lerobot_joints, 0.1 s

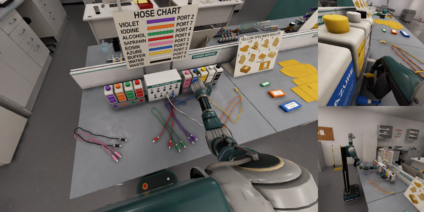R joints 23 24 1 67 -18 -67 105, 606 -489 849, 47 -7 -88, -13 -99 1, 1, tips 15 35 106, 19 57 107, 7 45 62, -10 43 56, -22 41 51. Torso joints 803. Base. Head -15 56. Camera 121 -24 1512, 54 -14 -83, -26 -97 0
{"j1.pos": 22.7, "j2.pos": 24.2, "j3.pos": 0.6, "j4.pos": 66.6, "j5.pos": -18.2, "j6.pos": -66.9, "j7.pos": 105.2, "grip.pos": 1, "thumb_x.pos": 14.7, "thumb_y.pos": 34.8, "thumb_z.pos": 105.8, "index_x.pos": 19.5, "index_y.pos": 57.0, "index_z.pos": 107.0, "middle_x.pos": 6.5, "middle_y.pos": 45.2, "middle_z.pos": 62.4, "ring_x.pos": -9.9, "ring_y.pos": 43.0, "ring_z.pos": 55.8, "little_x.pos": -21.7, "little_y.pos": 41.5, "little_z.pos": 50.9, "t1.pos": 803.2, "forward.pos": 0.0, "left.pos": 0.0, "turn_left.pos": 0.0, "pan.pos": -15.0, "tilt.pos": 56.1}

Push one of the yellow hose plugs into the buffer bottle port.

{"j1.pos": 23.6, "j2.pos": 23.7, "j3.pos": 0.4, "j4.pos": 66.0, "j5.pos": -18.9, "j6.pos": -67.1, "j7.pos": 105.9, "grip.pos": 0, "thumb_x.pos": 19.7, "thumb_y.pos": 59.8, "thumb_z.pos": 88.8, "index_x.pos": 24.5, "index_y.pos": 33.0, "index_z.pos": 88.0, "middle_x.pos": 6.6, "middle_y.pos": 44.4, "middle_z.pos": 63.0, "ring_x.pos": -10.0, "ring_y.pos": 43.2, "ring_z.pos": 55.6, "little_x.pos": -21.0, "little_y.pos": 40.6, "little_z.pos": 51.7, "t1.pos": 803.2, "forward.pos": 0.0, "left.pos": 0.0, "turn_left.pos": 0.0, "pan.pos": -15.0, "tilt.pos": 56.1}
